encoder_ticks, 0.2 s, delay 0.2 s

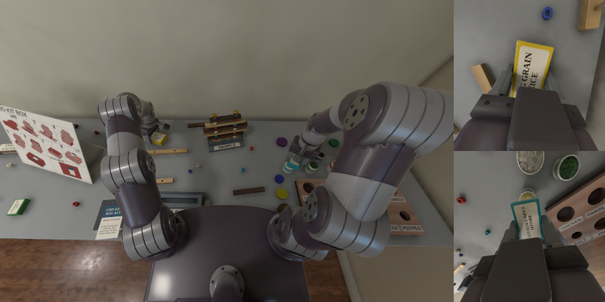R joints 19 1 29 114 0 36 8, 343 -286 130, -1 0 -100, -47 -89 0, 49. L joints 19 52 14 68 -17 38 64, 552 406 22, 8 22 -97, 94 -33 0, 64. Torso joints 701. Base. Head 0 57. Camera 14 1 713, 54 0 -84, 0 -100 0
2268,2057,2381,3346,2051,2459,2141,49,2269,2638,2207,2827,1849,2484,2781,64,701,0,0,2048,2049,2696

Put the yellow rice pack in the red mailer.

2268,2057,2381,3346,2051,2459,2141,47,2265,2599,2198,2846,1859,2512,2771,62,701,0,0,2048,2049,2696
